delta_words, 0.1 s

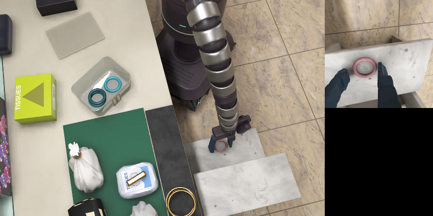R 304 1603 400, 16 97 -17, 95 -11 29, 80. Camera 1876, -1 94 35, 100 1 0

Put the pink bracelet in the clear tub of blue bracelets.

R down 3 near 1 tipaway 0
